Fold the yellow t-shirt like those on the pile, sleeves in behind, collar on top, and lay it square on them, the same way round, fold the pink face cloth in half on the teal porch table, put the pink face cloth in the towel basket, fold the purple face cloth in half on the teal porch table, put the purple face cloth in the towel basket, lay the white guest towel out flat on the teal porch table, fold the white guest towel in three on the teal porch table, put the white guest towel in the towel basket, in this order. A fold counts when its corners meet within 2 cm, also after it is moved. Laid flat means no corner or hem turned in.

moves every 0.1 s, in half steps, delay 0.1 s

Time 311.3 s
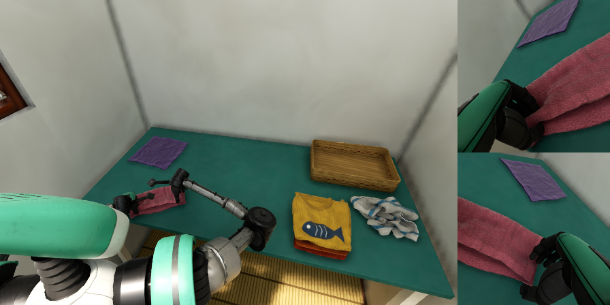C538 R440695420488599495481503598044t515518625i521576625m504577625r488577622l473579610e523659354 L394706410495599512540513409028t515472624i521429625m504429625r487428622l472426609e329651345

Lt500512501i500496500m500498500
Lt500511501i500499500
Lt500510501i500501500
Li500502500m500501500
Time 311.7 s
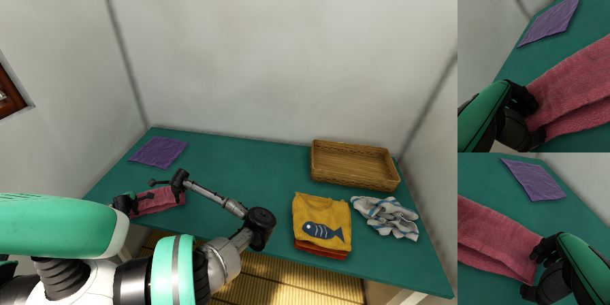C538 R440695420488599495481503598044t515518625i521576625m504577625r488577622l473579610e523659354 L393706410495599512541513409036t515479624i521428626m504428625r487428622l472426609e329651345

Lt500509501
Lt500508501
L500506498506500503500
L500506496517500508500
L502504496523500510500
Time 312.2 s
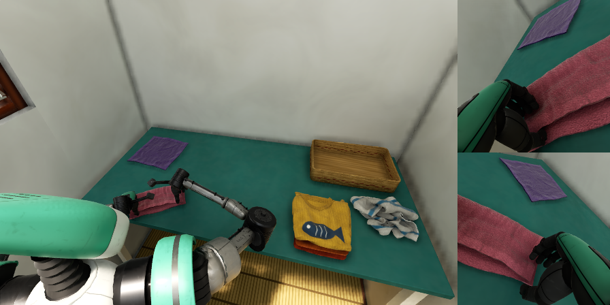C538 R440695420488599495481503598044t515518625i521576625m504577625r488577622l473579610e523659354 L393705411493598517540519410037t515480624i521428626m504428625r487428622l472426609e329651345

L502502496519500510500t500505501
L500498496513500507500
L500488498
L494480501496504500500t501506500i500498500m500497500r500498500l500497500
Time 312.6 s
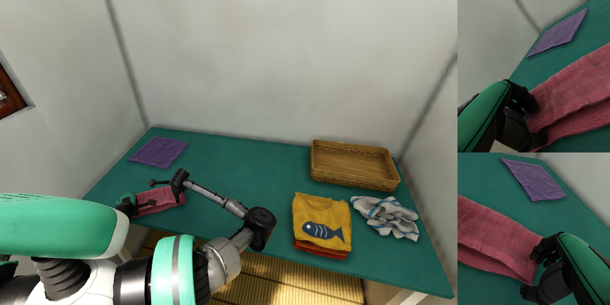C538 R440696421488599495481503598044t515518625i521576625m504577625r488577622l473579610e523659354 L394704410488596527539529413039t515483625i521428626m504428625r487428622l472426609e329652345

L483476507482512494500
L477478510475516490500t500498499m500498500r500498500
L475482512475514490500t500495499
L479486514477510492500e483476492
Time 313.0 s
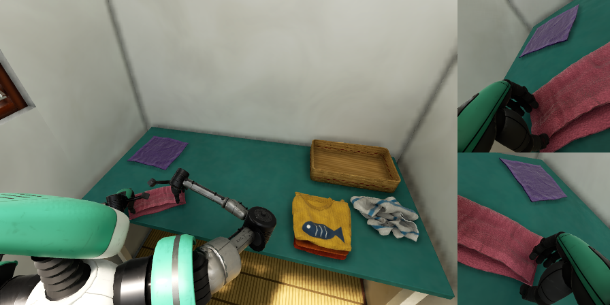C538 R440695421488599495481503598044t515518625i521576625m504577625r488577622l473579610e523659354 L389699412497599510531511406042t515483624i521426626m504426625r487425622l472423609e324648342

L487490513480508494500t500497500
L493492509488508497500
L496498504494504497500
hold
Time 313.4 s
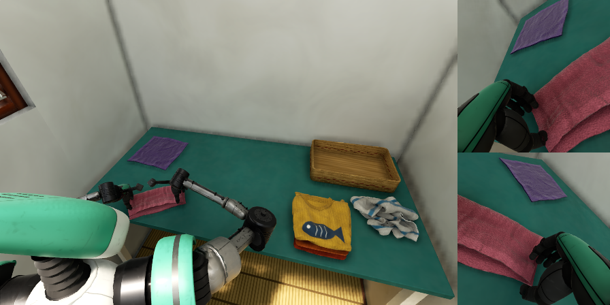C538 R440695421488599495481503598044t515518625i521576625m504577625r488577622l473579610e523659354 L388698413499600502527502404040t515481624i521426626m504426625r487425622l472423609e322645342

L500500500500500500500
hold
R500500502502498498500t500501500i500499500m500499500r500499500l500499500 Lt500501500i500499500m500499500r500499500l500499500
R499500506502494498500 L500502500
R499500512502490500500
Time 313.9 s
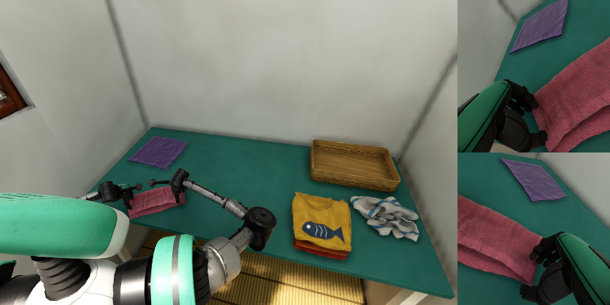C538 R440696421489599495480502598043t515518625i521576625m504576625r488577622l472579610e523659354 L388698413499600502527502404041t515481624i521426626m504425625r487425622l472422609e322645342

R499502516502486500500 L500504500500498500500
R496504520504482500500e499492506 L502506500
R496506524504478500500 L502508500
R498508524504474500500 L500508500500498502500
